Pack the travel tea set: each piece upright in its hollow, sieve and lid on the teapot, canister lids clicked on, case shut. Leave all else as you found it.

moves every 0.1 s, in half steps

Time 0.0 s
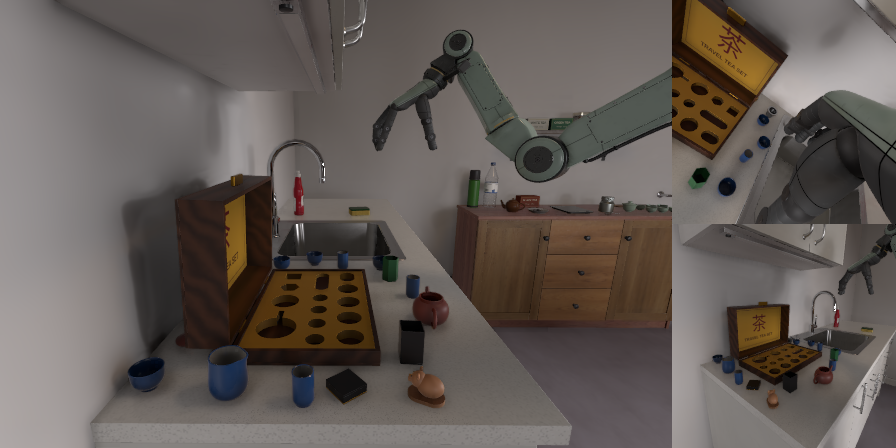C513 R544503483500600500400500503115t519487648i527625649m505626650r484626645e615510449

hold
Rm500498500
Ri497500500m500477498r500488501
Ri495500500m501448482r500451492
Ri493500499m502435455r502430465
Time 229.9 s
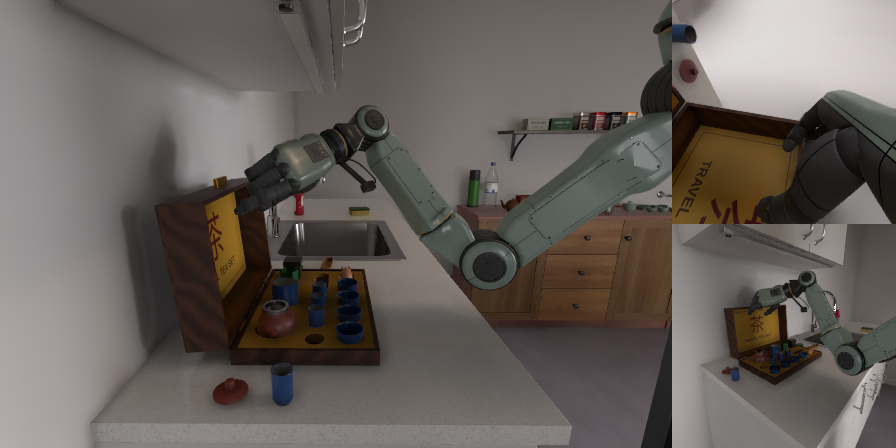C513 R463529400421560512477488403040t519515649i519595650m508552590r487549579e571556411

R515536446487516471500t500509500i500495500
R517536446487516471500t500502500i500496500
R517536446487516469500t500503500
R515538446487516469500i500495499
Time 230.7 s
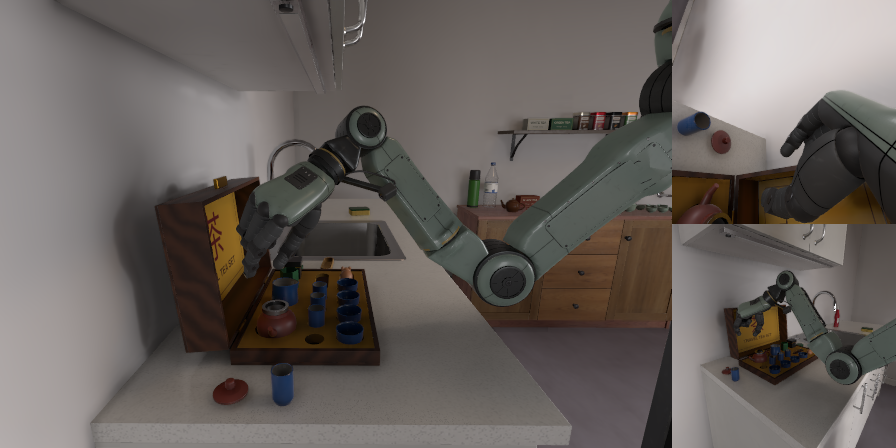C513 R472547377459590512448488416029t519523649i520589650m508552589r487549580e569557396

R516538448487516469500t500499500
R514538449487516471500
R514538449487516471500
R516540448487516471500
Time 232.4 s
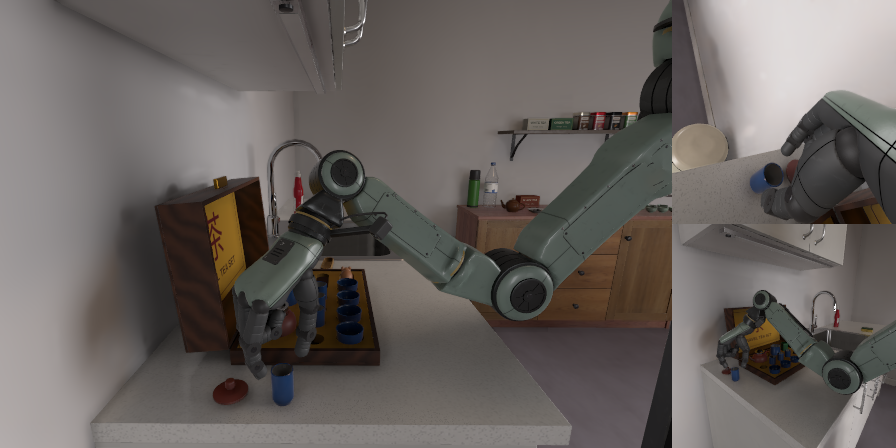C513 R479572356500600500427500431029t519522649i519590650m507552590r487549580e571559387

R500532500
R500522500
R500510500
hold
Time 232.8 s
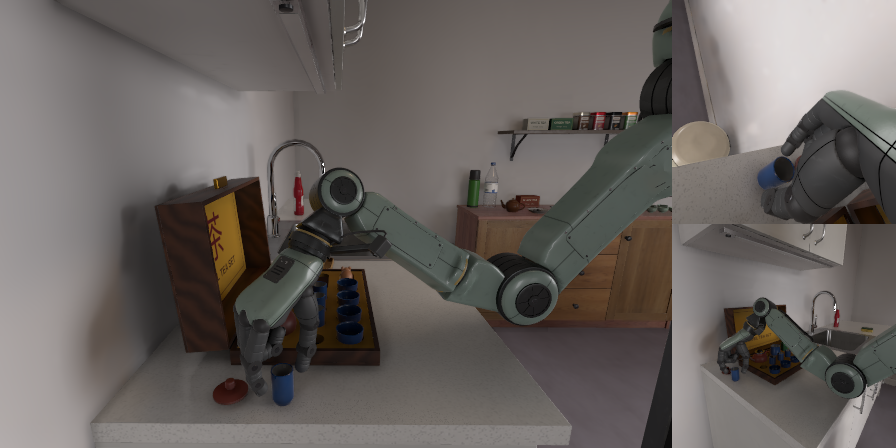C513 R479578356500600500428500431029t519522649i519590650m507552590r487549580e573561387

R500500500500502500500
Rt500504500i500497500
Rt500508500i500494500
Rt500511500i501491501
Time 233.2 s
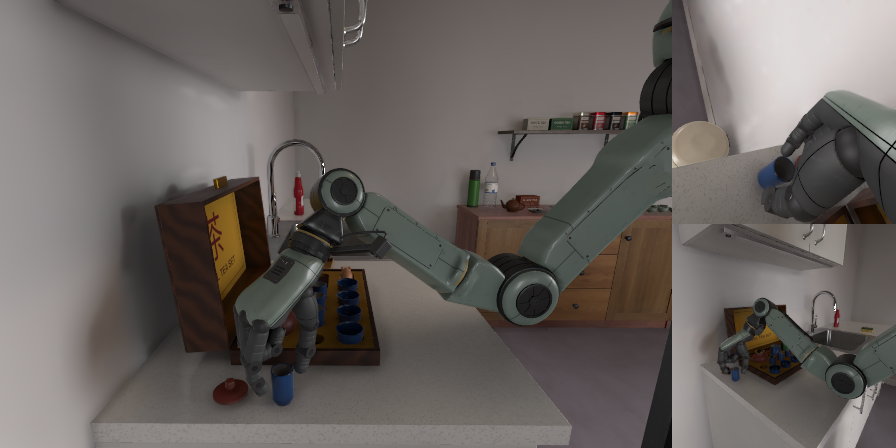C513 R479578356500600500427500432025t520526649i520588650m507552589r487549580e573561387

Rt500512500i501489501
Rt500511500i501489500
Rt500504500
Rt500501499
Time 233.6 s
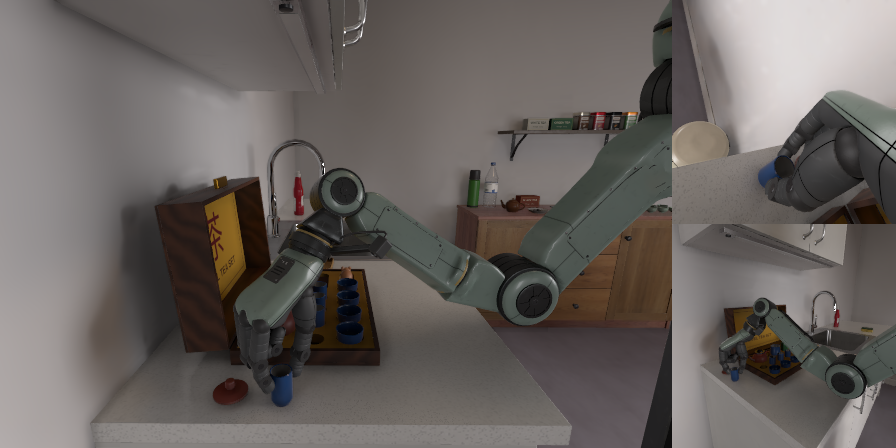C513 R479577356500600500427500432011t519535650i520579651m507552589r487549580e573561387

Rt500506497i501490497m500500498r500500497
Rt501512496i502487496m501500496r500500496
Rt502514496i502487496
Rm500500496r500500496
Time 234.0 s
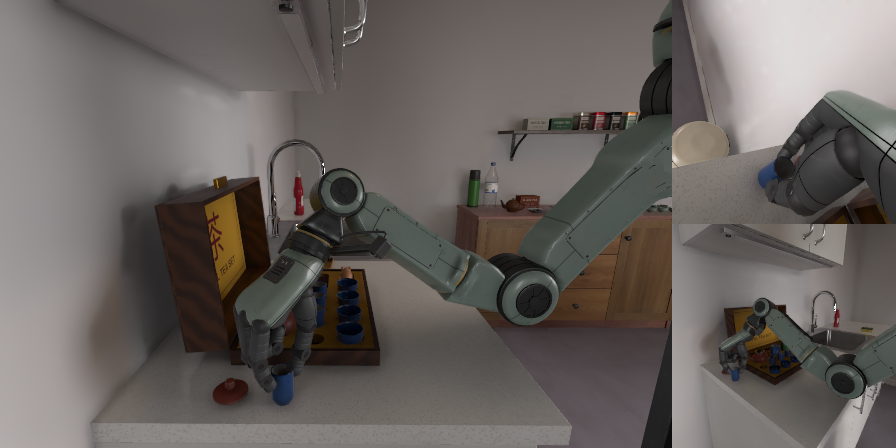C513 R479578356500600500427500432011t519534648i521577650m508552586r487549576e573561387

Rm500500496
Rm500500496r500500497
Rm500500496r500501497
hold
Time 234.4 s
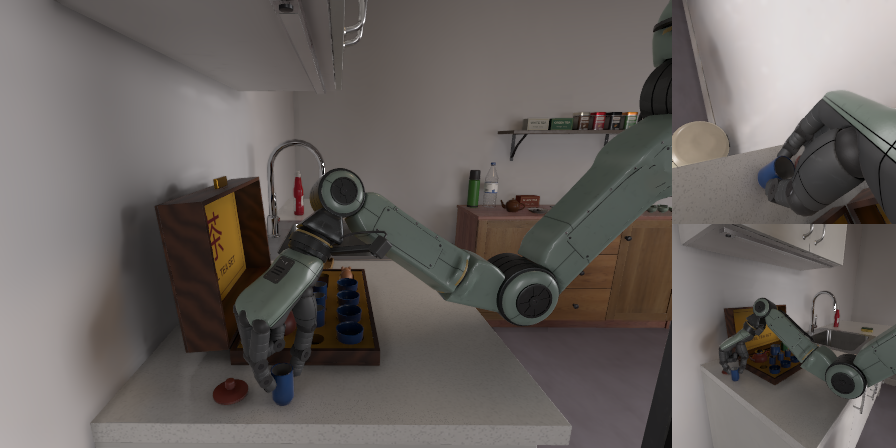C513 R479578356500600500427500432011t520535648i521577650m508552582r487549573e573561387

R500490500m500500496r500501497
R500472500
R505458516m500501497r500501497
R516452543
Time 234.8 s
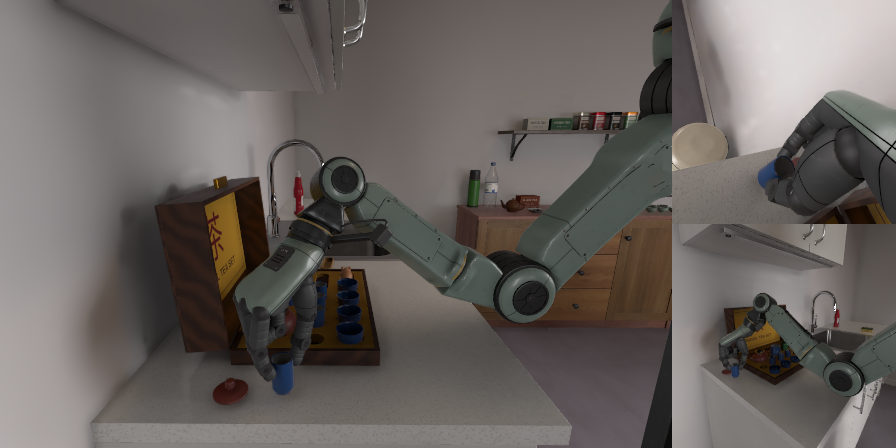C513 R480572357500600500427500432011t520535648i521577650m508552578r487550570e572559387

R526458570
R534470589m500501499r500501499
R534482595
R534490591
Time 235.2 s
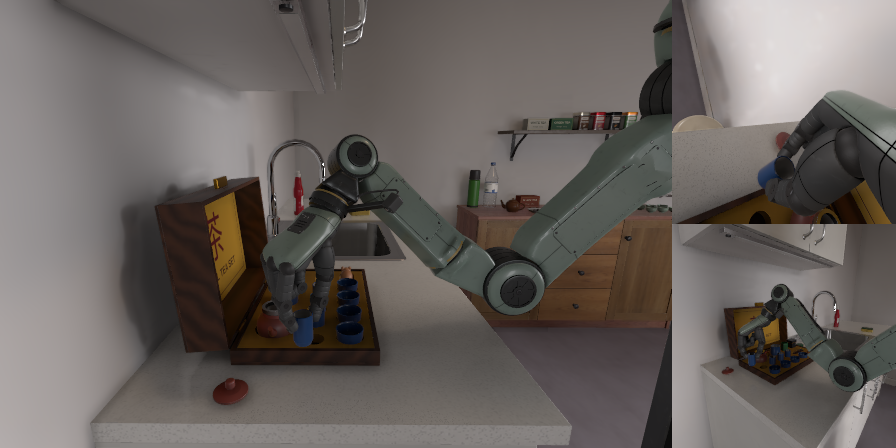C513 R486565374499600500427499432012t520535648i521577650m508554576r487551568e573561396

R526502568
R513522537
R505526514
R500514502
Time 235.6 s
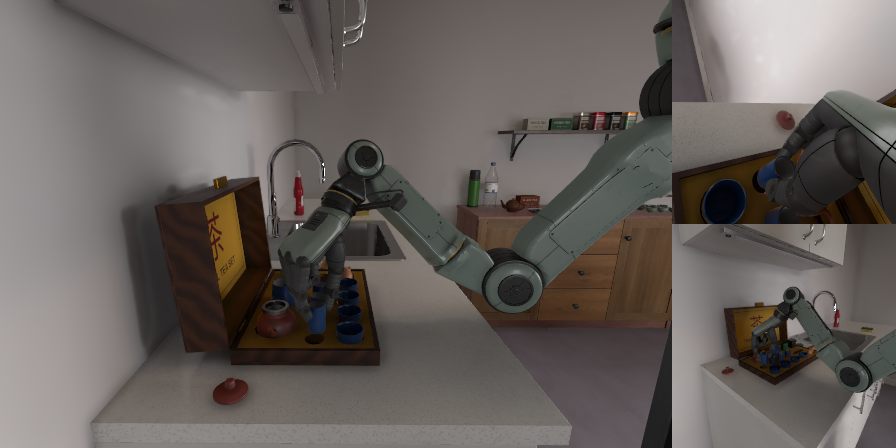C513 R490568384500600500427500432012t520535648i521577650m508554576r487552568e576563400

hold
hold
hold
R498508500
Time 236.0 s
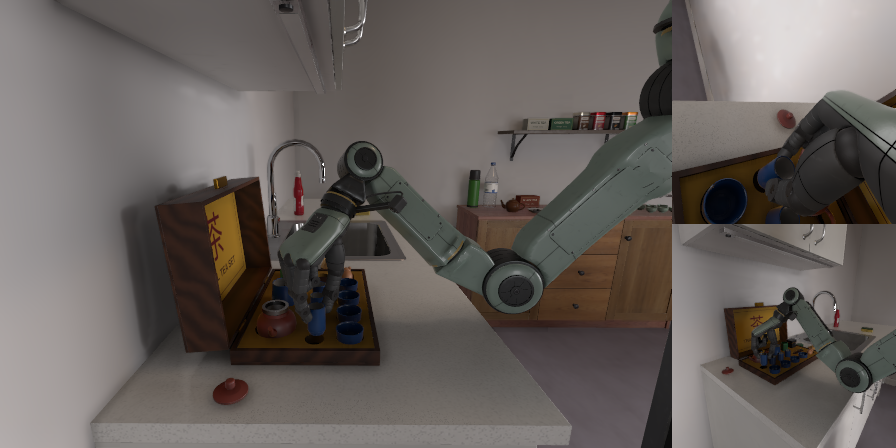C513 R490568384500600500427500432012t520535648i521577650m508554576r487552568e576563400

R496514500
R498516500
R500516500500500502500
R500520500
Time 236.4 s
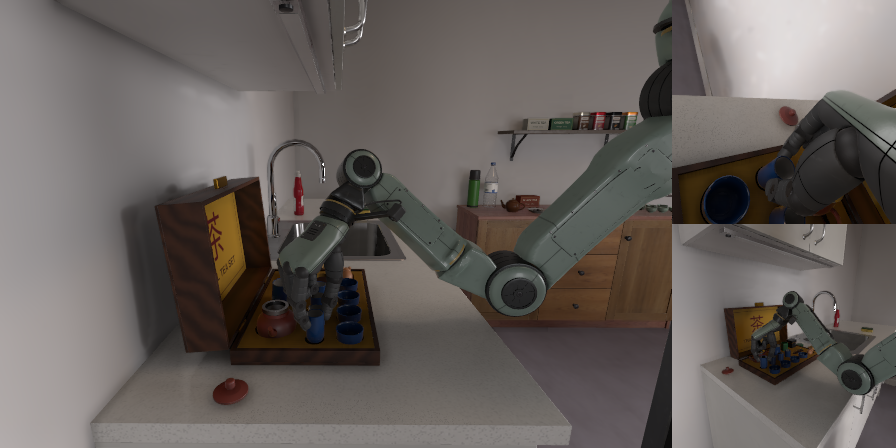C513 R489572384499600500427499432012t520535648i521577650m508554576r487552568e578564400

R500520500
R500518500
R500514500
hold
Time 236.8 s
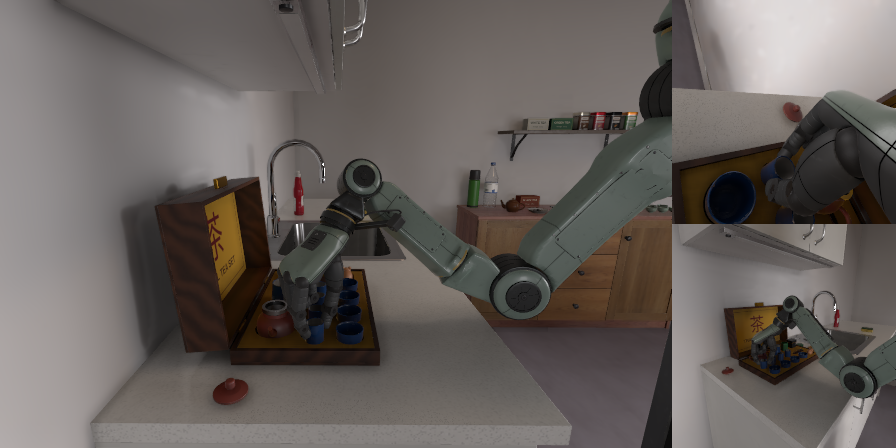C513 R489576384499600500427499432012t520535648i521577650m508554576r487552568e580565400

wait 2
Rt501507499i501494499
Rt500501500i500499500
R500500500t500499500i500501500
hold
Rt500499500i500501500
Rt500499500
Rt500495500i499505500m500500501r500500501
Rt500492500i499507500m500499506r500498505
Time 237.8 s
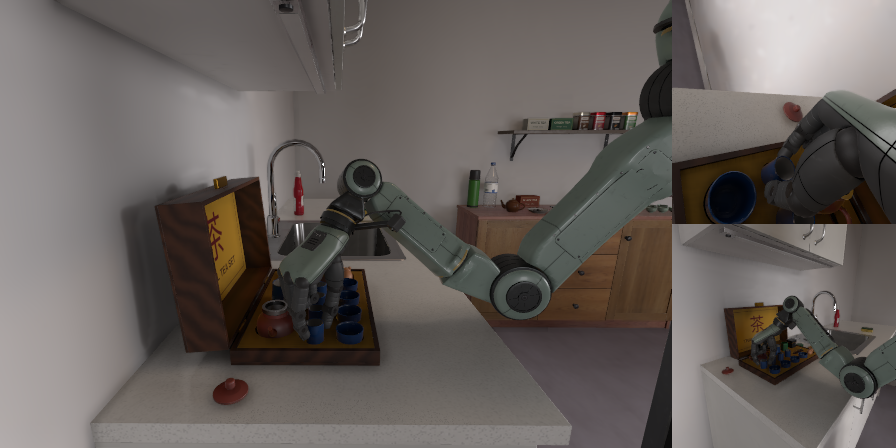C513 R489576384499600500427499432017t519532649i521580651m508554576r487552568e580565400

Rt500494500i499506499m500498509r500499506
Rm500498509r500499506
Rm500500507r500499506
Rm500500503r500499505
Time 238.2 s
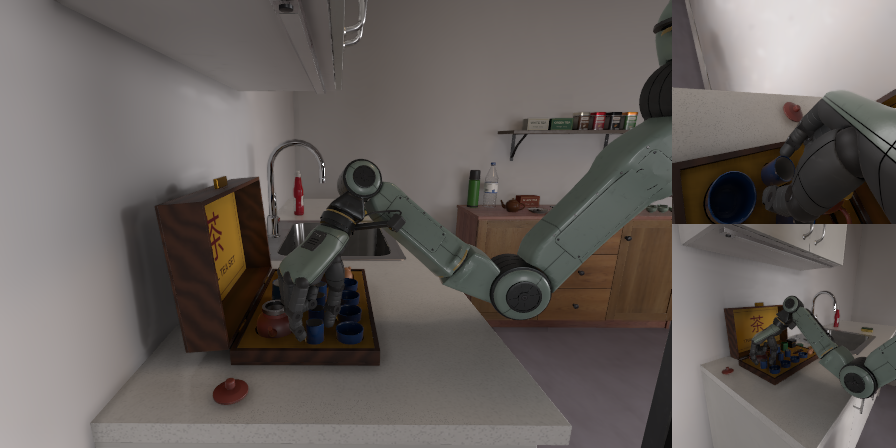C513 R489576384499600500427499432024t519526649i520586650m508552586r487550575e580565400

R500490500m500500503r500499504
R500474500m500500502
R500464498t500504500i500498500r500499502
R499462494500502500500t500505500i500496500
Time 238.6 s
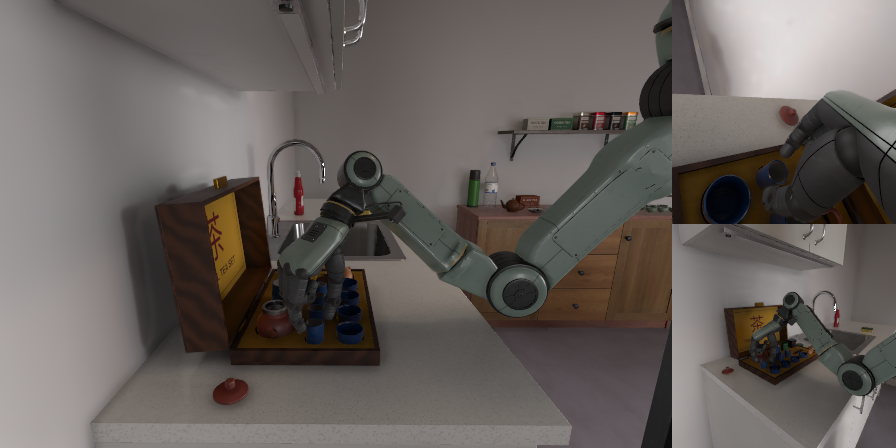C513 R489571384499600500427499432024t519526649i520586650m508552589r487549579e578564400

R496474474500508498500
R487490445500518498500i500496500
R470500428500522500500t500503500i500498500r500500499
R446504430500518500500t501500500i500500501
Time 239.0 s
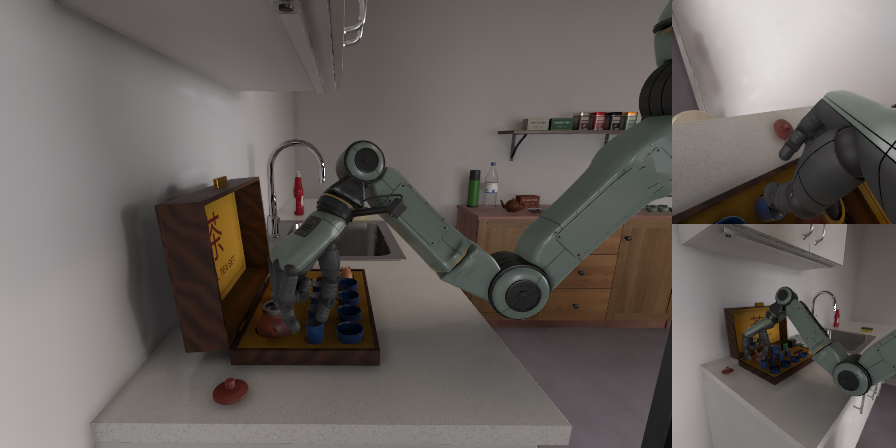C513 R486568374500600500420500440017t519531649i520582650m508552589r487548580e575563394

R427504442500516500500t500501500i500499500
R417504451500514502500t501506499i501494499m500500499r500501499
R418504457500512502500t499500500i500499500m499500500r500500501
R424504460500510502500t500499500r500500501
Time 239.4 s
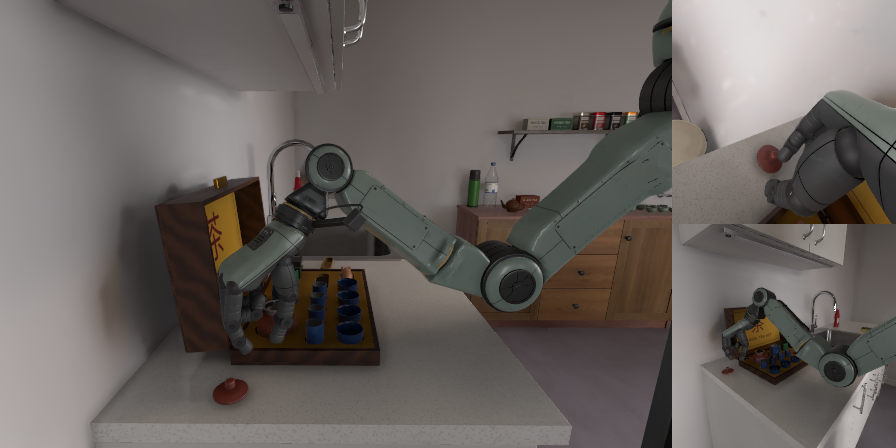C513 R469569362501600500414501449012t520534648i521579650m508552589r487549579e566554387

R443510469500508504500
R471522484
R490522497498502502500
hold
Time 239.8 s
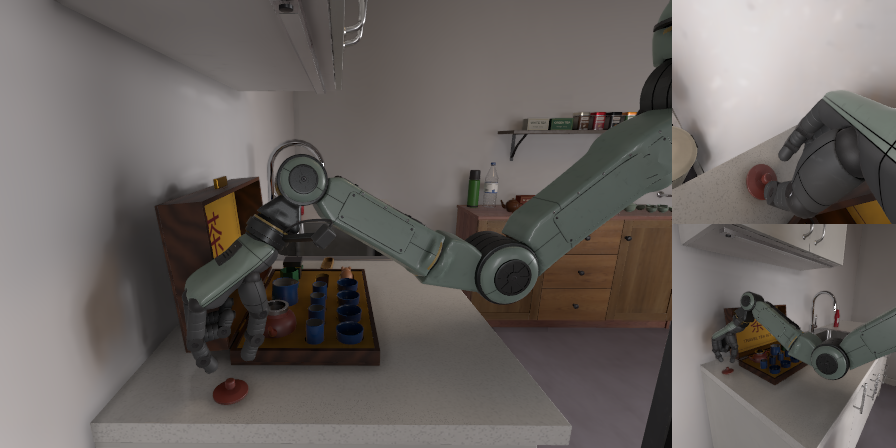C513 R461573358501600500412501453016t520531648i520581650m508552589r487548580e563550384

R500502502
hold
hold
R498510500
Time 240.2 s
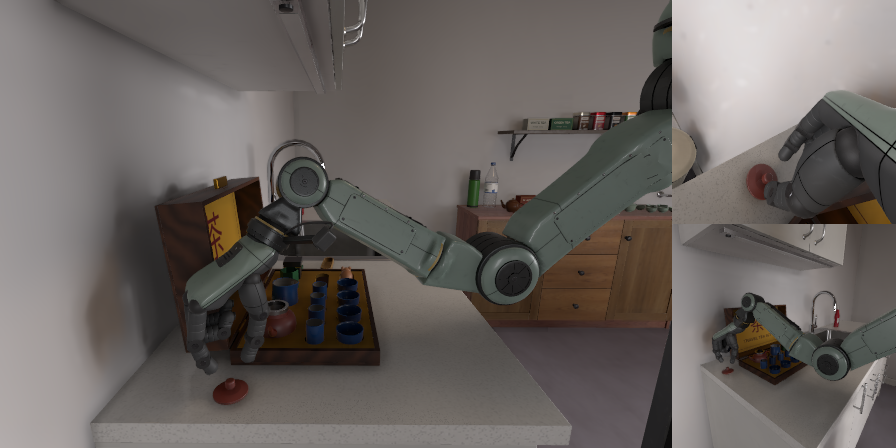C513 R461573358500600500412500453016t520531648i520581650m508552589r487548580e563551385

R498522500
R498532500
R498532500
R500526500
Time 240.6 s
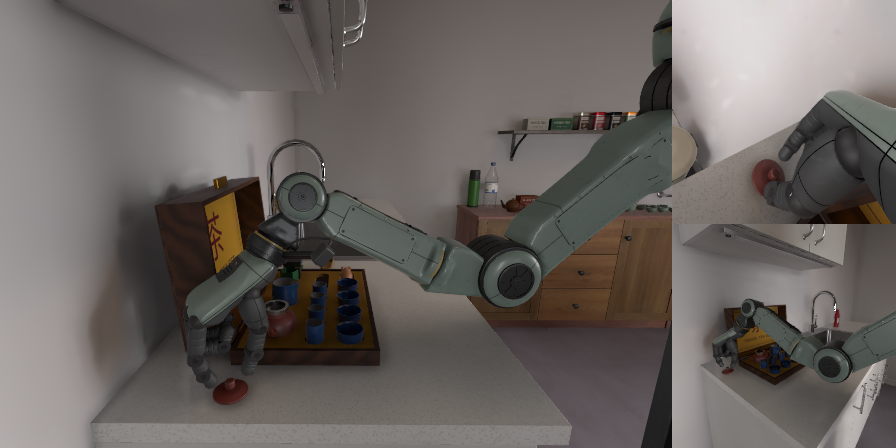C513 R460579358500600500412500453016t520531648i520581650m508552589r487548580e565552385

R500518500
R502510500
hold
R500500500
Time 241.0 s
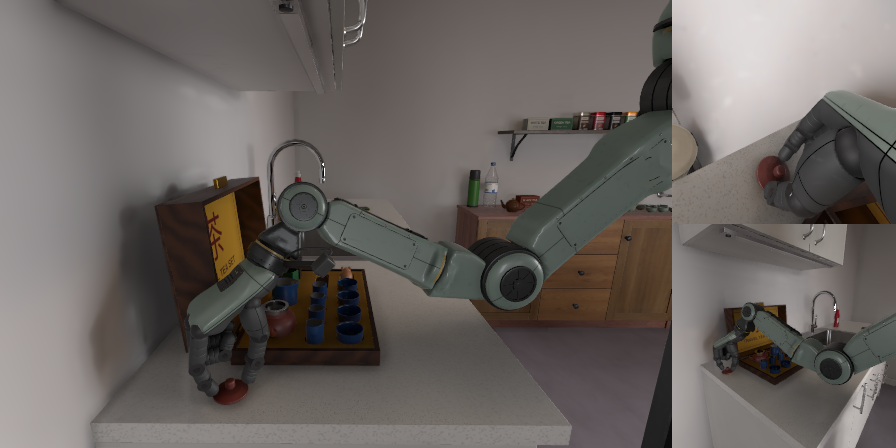C513 R460581358500600500412500453016t520531648i520581650m508552589r487548580e565553385

Rt500501500i500497500
Rt500504500i501494500
hold
Rt500504500i501494500
Rt500504500i500494500
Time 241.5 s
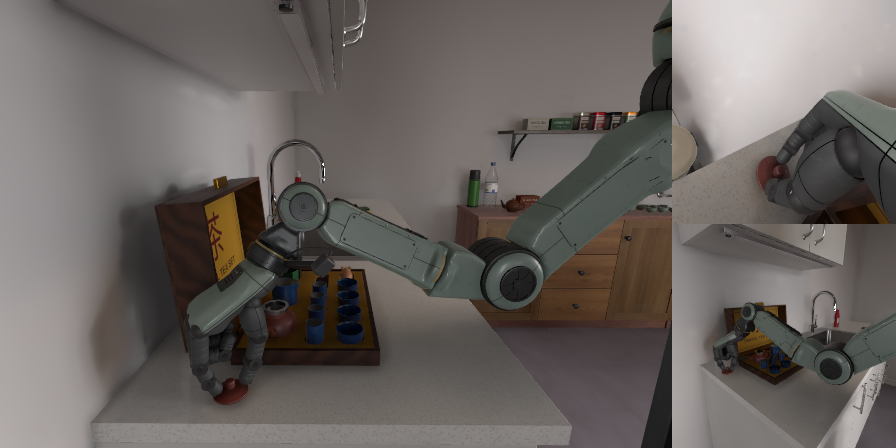C513 R460581358500600500412500453010t520535648i521576650m507552589r487548580e565553385

Ri500494500
Rt499504500i500494500
Rt500504500i501494500
Rt500504500i501494500
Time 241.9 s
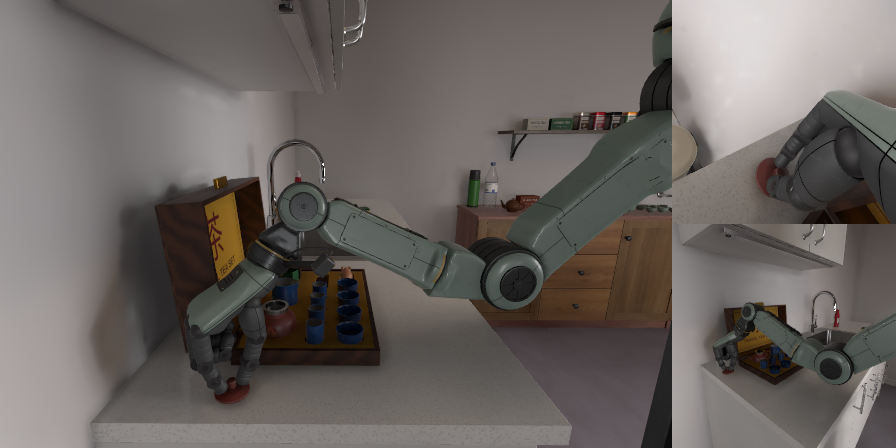C513 R460581358500600499412500453003t519539649i521569651m507552589r487548580e565553385

Rt500499500i501493499
Rt500504499i501494498r500500499
Rt501509497i502491496m501500497r500500497
Rt502516495i502489495m501500496r500500496
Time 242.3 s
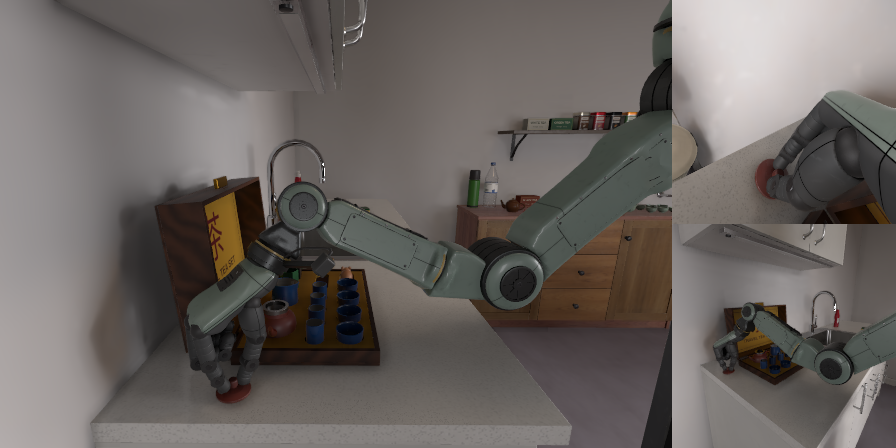C513 R460581358500600500412500453001t519539649i522566650m508552589r487548579e565553385

Rt502515496
Ri501488496m500500496r500500496
Rt502512497m500500496
Rm500500496r500500497
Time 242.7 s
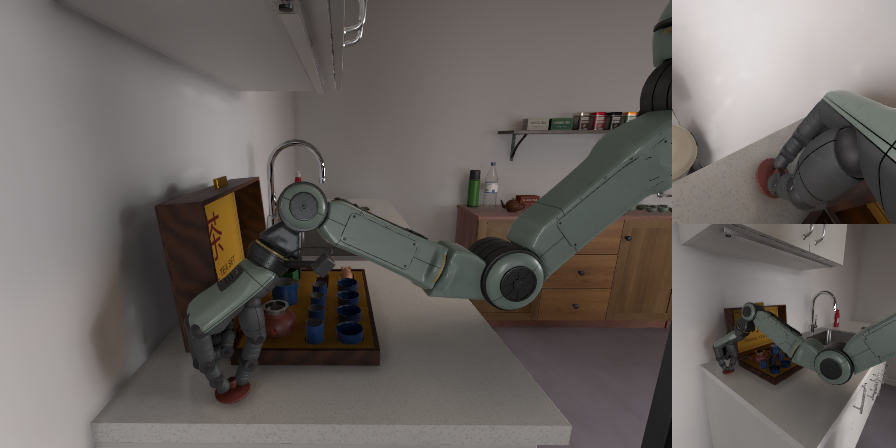C513 R460581358500600499412500453000t519541648i522567650m508552583r487548574e565553385

R500498500m500500496r500501497
R500482500
R502462500m500500496r500501497
R511436507
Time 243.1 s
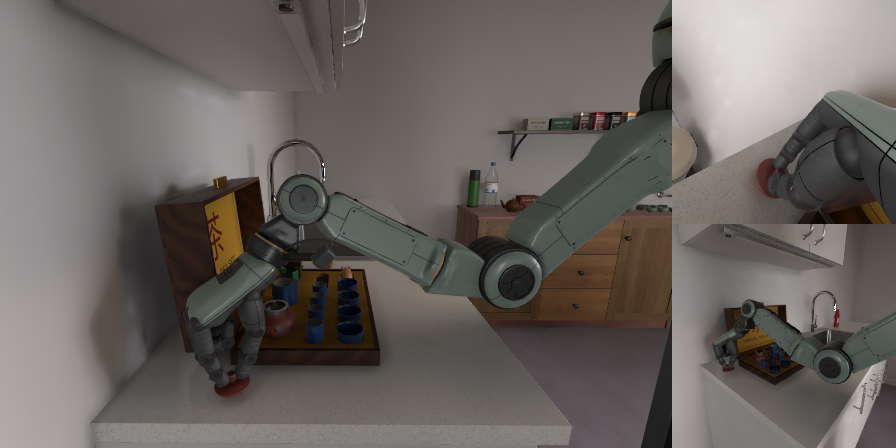C513 R461578358500600499412500453000t519540648i522566650m508552579r487549571e565552385

R526422518m500501497r500501497
R553434534
R576456546
R587468553m500501499r500502499
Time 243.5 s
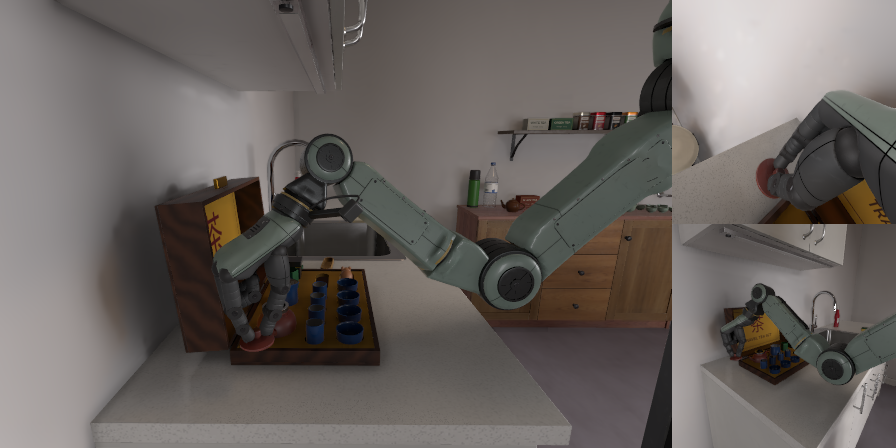C513 R471564364499600500412499453000t519540648i522566650m508553576r487550568e567555388

R585472557
R566472569
R539468577
R489470579498500496500
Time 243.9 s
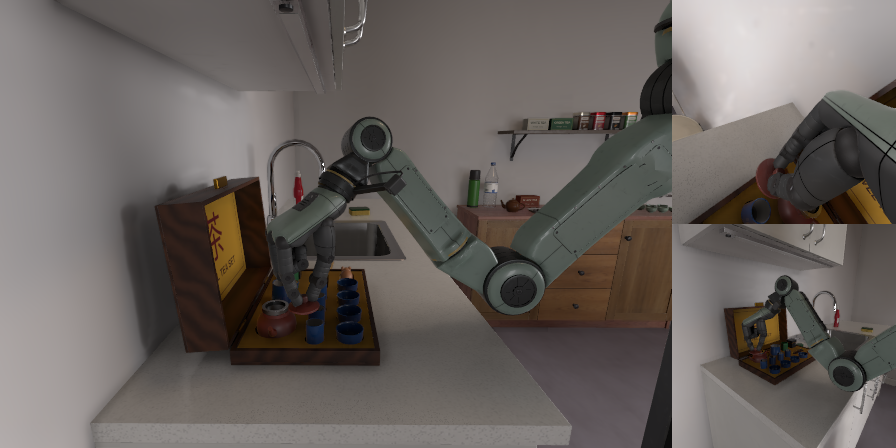C513 R485557379499600499412499453001t519540648i522566650m508554575r487552567e572560395

R444478573
R427500560500500496500
R436520546
R464530525
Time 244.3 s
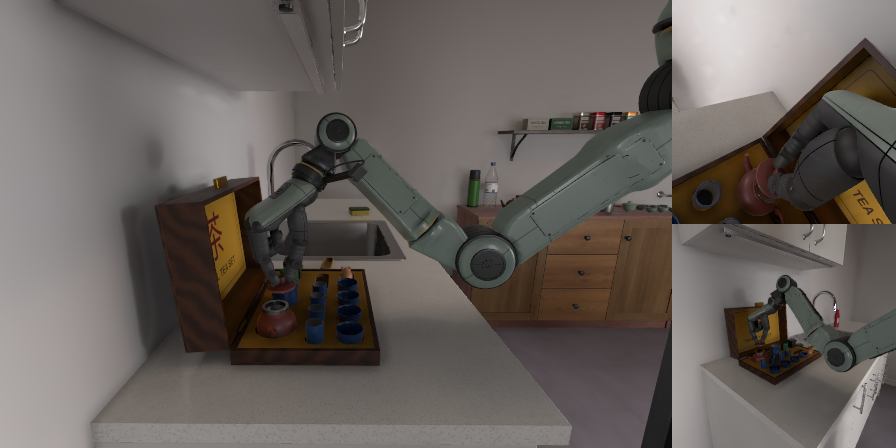C513 R472557392502600498412501453001t519540648i522566650m508554575r487552567e564551403

R489532509500500502500
R500522502
hold
hold
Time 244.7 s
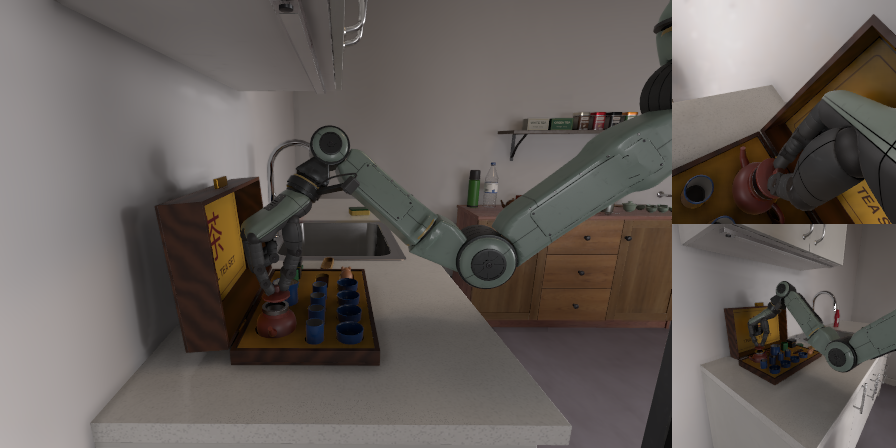C513 R471561394501600498412500453001t519540648i522566650m508554575r487552567e565552403

R498506500
R496514500500500502500
R496516500
R500514500
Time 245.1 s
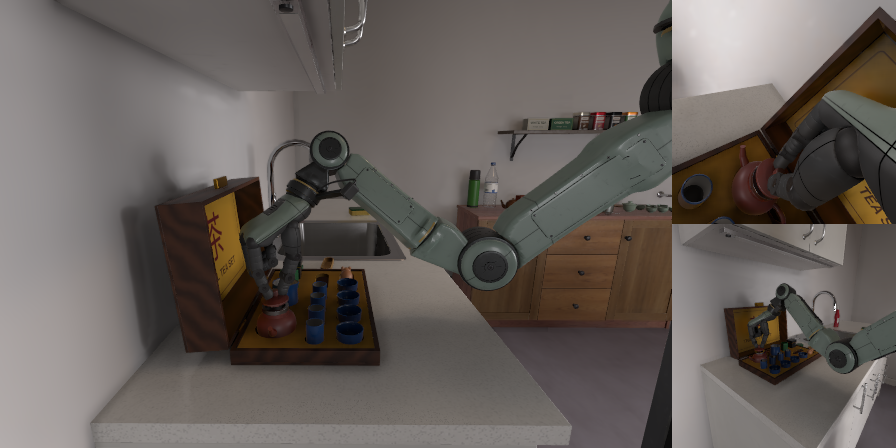C513 R470564394500600498412499453001t519540648i522566650m508554575r487552567e566553403

R500512500
R500512500
hold
hold
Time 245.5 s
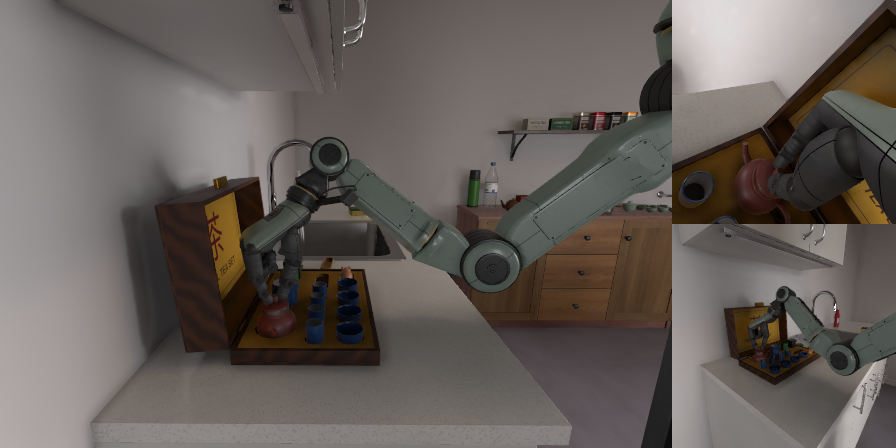C513 R470566394500600498412499453001t519540648i522566650m508554575r487552567e567554403

Rt503513496
Rt502510497i501491497
Rt501503499i501497499
Rt500499500i500501500
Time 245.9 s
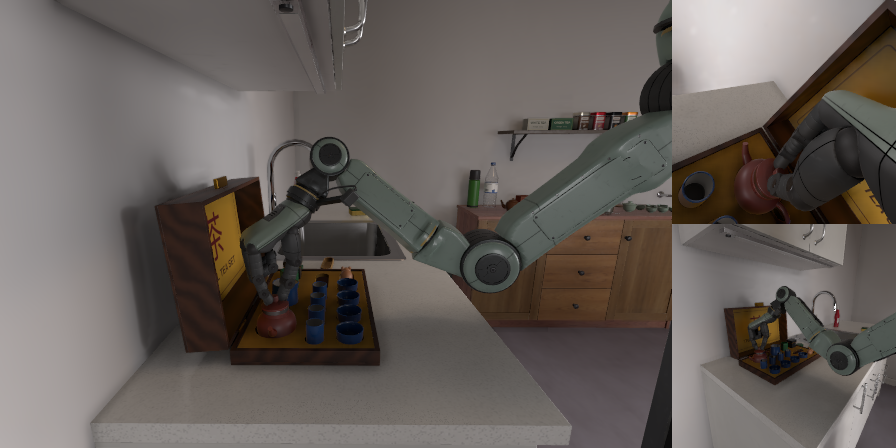C513 R470566394500600498412499453002t519540648i522567651m508554575r487552567e567554403

hold
Rt500499500i500501500
Rt500499500i500501500
Rt500497500i499503500
Rt500493500i498509499m500498503r500498503
